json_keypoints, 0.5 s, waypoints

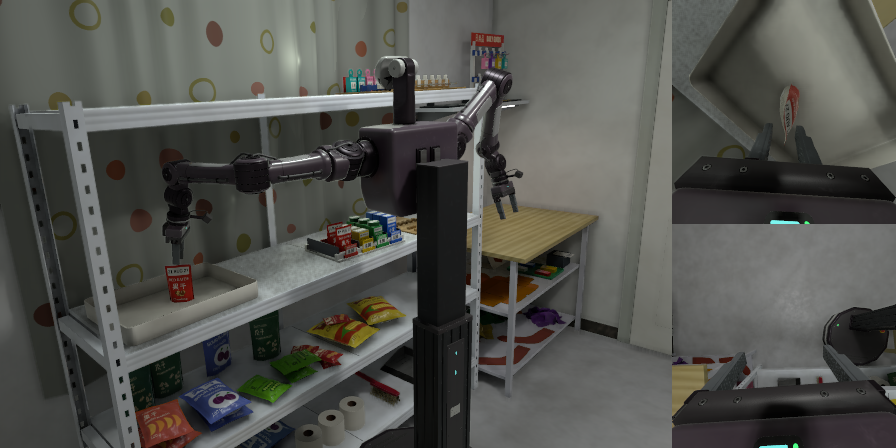R 72 -591 126, -29 -10 -95, -20 98 -4, 110. L 402 656 147, 19 7 -98, -81 58 -11, 32. Base. Camera -1126 1115 633, 79 -56 -26, -59 -81 -5
{"right": {"points": [106.2, -579.0, 240.7, 85.1, -654.2, 128.8, 58.9, -526.9, 123.8]}, "left": {"points": [379.8, 647.5, 264.7, 381.4, 671.2, 144.2, 423.5, 641.3, 150.1]}, "base": [0.0, 0.0, 0.000]}

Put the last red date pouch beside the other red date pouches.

{"right": {"points": [106.6, -579.0, 240.6, 85.3, -654.2, 128.7, 59.2, -527.0, 123.7]}, "left": {"points": [406.5, 659.5, 198.3, 384.5, 673.3, 78.3, 428.4, 645.4, 78.3]}, "base": [0.1, 0.1, 0.000]}
